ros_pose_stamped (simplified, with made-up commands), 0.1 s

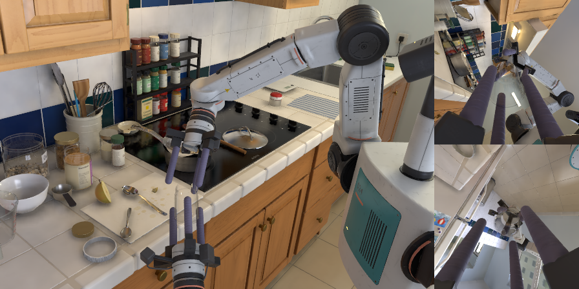R 538 -118 1108, 22 70 -67, -44 -55 -71, 74. L 541 -63 1076, 0 -88 47, 1 47 88, 54. Camera 598 690 1618, -13 -89 -44, -99 11 8
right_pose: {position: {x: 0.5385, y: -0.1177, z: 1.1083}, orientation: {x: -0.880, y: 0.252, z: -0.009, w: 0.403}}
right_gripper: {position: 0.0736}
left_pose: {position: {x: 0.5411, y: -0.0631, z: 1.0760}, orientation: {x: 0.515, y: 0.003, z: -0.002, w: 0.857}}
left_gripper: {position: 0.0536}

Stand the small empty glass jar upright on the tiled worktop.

right_pose: {position: {x: 0.5400, y: -0.1031, z: 1.0959}, orientation: {x: -0.878, y: 0.253, z: -0.008, w: 0.406}}
left_pose: {position: {x: 0.5400, y: -0.0645, z: 1.0766}, orientation: {x: 0.516, y: 0.003, z: -0.001, w: 0.857}}
left_gripper: {position: 0.0430}
